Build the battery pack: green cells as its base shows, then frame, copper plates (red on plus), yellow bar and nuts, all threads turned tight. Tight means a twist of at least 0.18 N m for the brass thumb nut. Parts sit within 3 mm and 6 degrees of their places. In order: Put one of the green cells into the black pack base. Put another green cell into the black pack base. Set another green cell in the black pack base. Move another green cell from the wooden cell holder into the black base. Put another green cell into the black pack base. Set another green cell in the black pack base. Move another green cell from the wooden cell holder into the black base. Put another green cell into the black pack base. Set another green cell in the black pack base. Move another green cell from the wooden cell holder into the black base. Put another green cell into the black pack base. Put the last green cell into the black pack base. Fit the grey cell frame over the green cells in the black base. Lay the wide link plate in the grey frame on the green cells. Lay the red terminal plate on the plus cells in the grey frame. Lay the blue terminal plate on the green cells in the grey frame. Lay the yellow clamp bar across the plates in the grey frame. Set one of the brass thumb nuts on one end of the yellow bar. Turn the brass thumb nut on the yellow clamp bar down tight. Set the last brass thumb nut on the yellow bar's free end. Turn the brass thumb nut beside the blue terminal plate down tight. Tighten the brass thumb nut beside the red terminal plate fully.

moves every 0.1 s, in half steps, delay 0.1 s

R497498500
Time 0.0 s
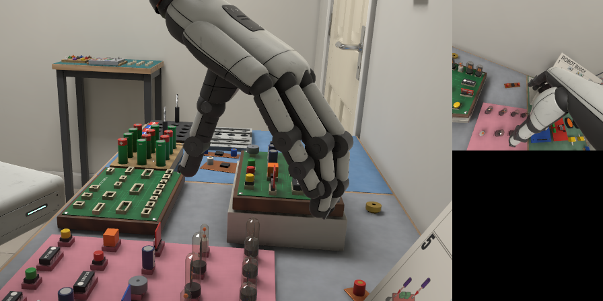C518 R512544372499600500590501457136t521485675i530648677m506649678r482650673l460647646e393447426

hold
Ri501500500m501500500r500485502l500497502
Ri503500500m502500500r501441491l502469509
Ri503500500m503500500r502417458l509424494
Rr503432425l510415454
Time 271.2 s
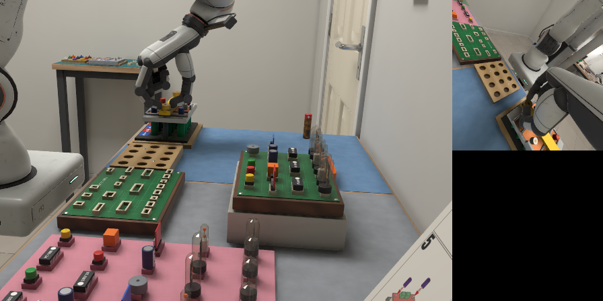C518 R470561521500600500407500463007t524546654i525586656m509564589r486561579l469560572e413461493

R500502500503524500500
hold
hold
R500502500500514500500
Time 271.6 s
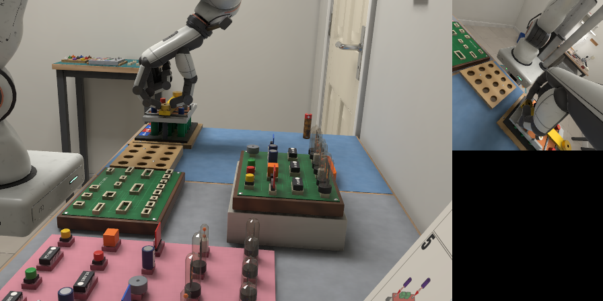C518 R470561521500600500402500480007t524547654i525586656m509564589r486561579l469560572e413461491

R500502500500524500500
R500502500500526500500
R499502501501524499500
R499502501501516499500
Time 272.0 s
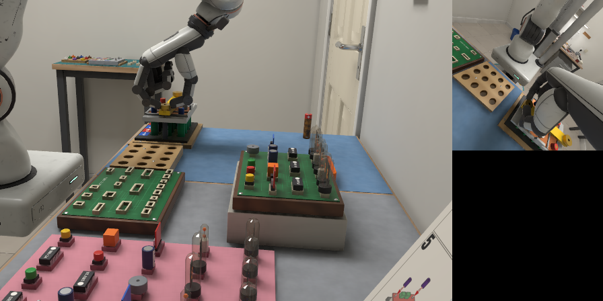C518 R470561521500600499400500491008t523546654i526587656m509564589r486561579l469560572e414461491

hold
hold
Rt505511496i501491496
R500500500t501500500i500499500
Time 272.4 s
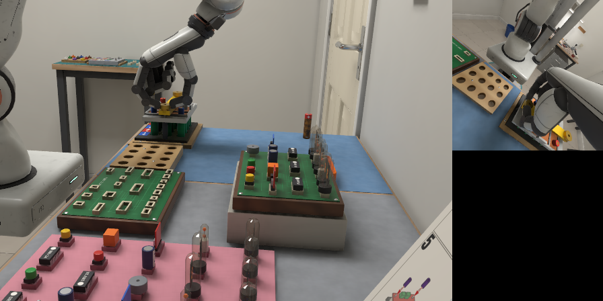C518 R470561521500600500400500497008t523546654i526587656m509564589r486561579l469560572e413461490

R500500503t500499500i500501500
R500500506t500498500i500502500
Rt500497500i500503500
R500500500t500496500i500503500
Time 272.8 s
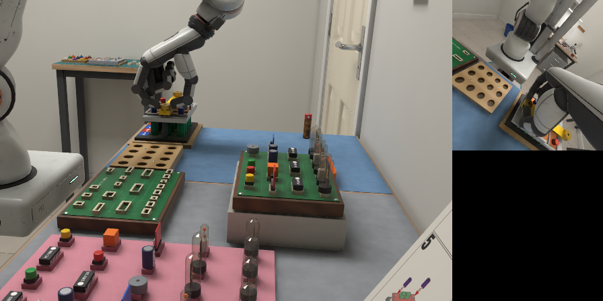C518 R470561522500600500400500498010t523545654i526589657m509564589r486561579l469560572e413461490

hold
Rt500499500
Ri499501500m500499505r500498503l501498503
Rm500499508r500498505l500498505
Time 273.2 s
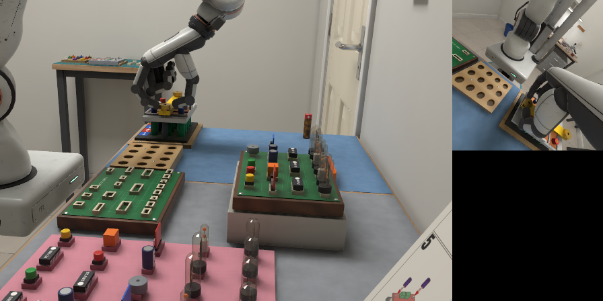C518 R470561522500600500400500498014t523542654i526591657m509564589r486561579l469560572e414461490

Rt501500501i499500500m500499508r500495507l501497508
Rm500500508r500498508l501498507
R497498497m500499507l500500504
Rm500499506r500501505l500500502
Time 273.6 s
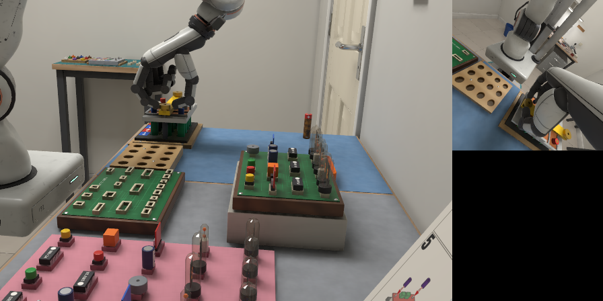C518 R470561522500600500400500498014t524542655i524591657m509562601r486557589l469556581e413461490

Rm499500503r500500503l501500502
R499498499m499500502r500500503l501499503
Rm500500501
hold
R499500499500494500500t500501500i500499500r500500501
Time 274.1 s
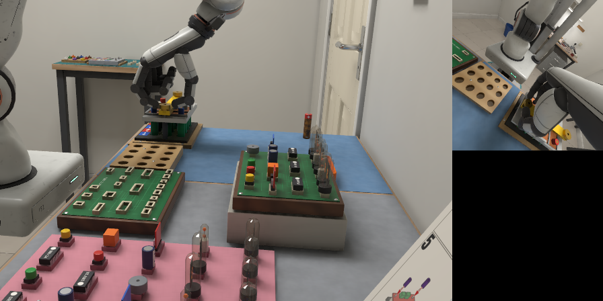C518 R470561522500600500400500498013t524542655i525592657m509562605r486557593l470555584e413461490

R499500499500480500500
R497500497500464500500
R497500497500448500500
R499498499500440500500
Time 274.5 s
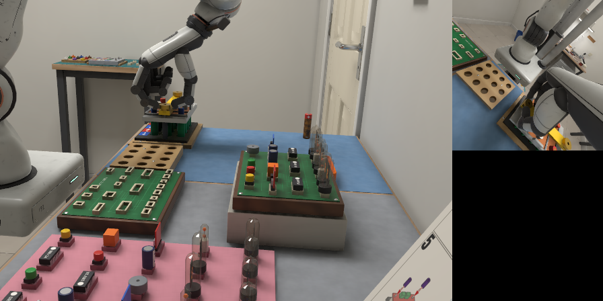C518 R469561522500600500402500479012t524543655i525591657m509562605r486557594l470555584e413461491

R499498499499438501500
R499498499497444500500
R499500499499456499500
R499500499500472500500
